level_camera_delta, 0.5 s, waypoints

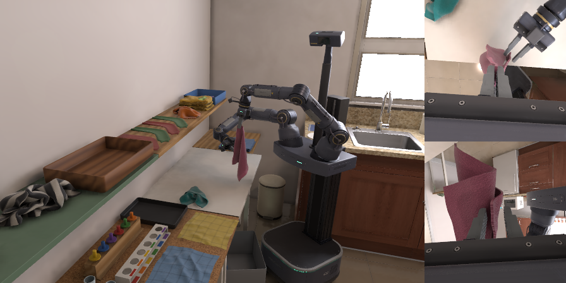R 187 726 1877, 62 34 -71, 75 0 66, 27. L 174 535 1822, -16 99 4, 28 0 96, 3. Base. Camera 1670, 0 33 94, 100 -1 0

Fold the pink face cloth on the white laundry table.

R500500500 L500500500500500500497 B500500500
